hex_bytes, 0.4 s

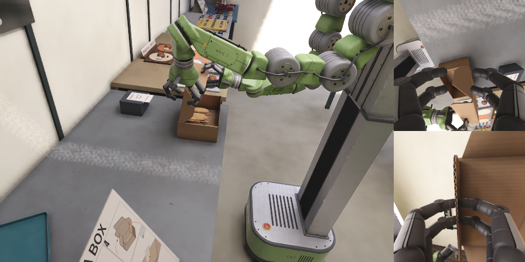R 45 451 1083, -98 -18 11, -18 98 2, 1, tips 18 -10 131, 18 7 131, -18 7 131, -18 -10 132. L -16 441 803, 3 96 26, -92 -7 38, 41, tips 19 28 131, 18 -29 131, -18 -29 131, -18 29 131. Base. Camera 697, 4 58 81, 100 -7 0

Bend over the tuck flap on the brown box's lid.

80E70076A4B880180EE798007BA7F980082D7FE80082E7FE8007C57EE7FB800800800800800AC9800800800800800800800800800800800800800800800
